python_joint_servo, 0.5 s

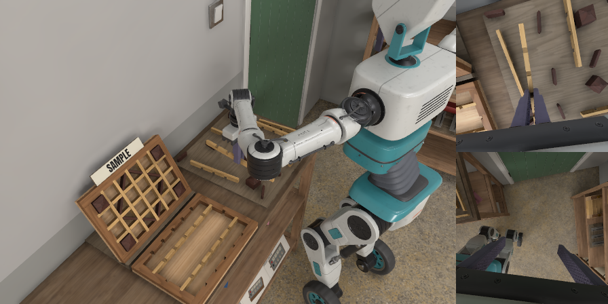R joints -2 116 32 122 -52 99 -137, 297 -327 317, 0 0 -100, 0 -100 0, 128. L joints 111 89 -116 121 -92 85 44, 341 404 91, 1 0 -100, 20 -98 0, 9. Torso joints 328. Base. Camera -425 1073 1070, 57 -46 -68, -63 -78 0
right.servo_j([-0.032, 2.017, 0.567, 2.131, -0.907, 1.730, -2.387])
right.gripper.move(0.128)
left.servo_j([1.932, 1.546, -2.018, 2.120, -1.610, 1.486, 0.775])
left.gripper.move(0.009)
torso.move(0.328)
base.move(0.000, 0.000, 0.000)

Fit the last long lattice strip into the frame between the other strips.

right.servo_j([-0.032, 2.017, 0.567, 2.131, -0.908, 1.729, -2.387])
left.servo_j([1.991, 1.794, -1.985, 2.056, -1.650, 1.612, 0.100])
left.gripper.move(0.000)
